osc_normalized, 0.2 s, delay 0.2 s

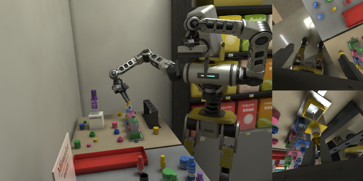R 142 -536 981, 5 55 -84, -100 10 0, 12. L 404 -10 1237, 0 0 -100, 0 -100 0, 110. Base. Camera 1290 244 1395, -83 -51 -24, -51 86 -5

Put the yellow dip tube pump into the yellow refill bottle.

[0.000, 0.000, -0.009, 0.000, 0.000, 0.000, 0.84, 0.000, 0.000, 0.000, 0.000, 0.000, 0.000, -1.00, 0.000, 0.000, 0.000]
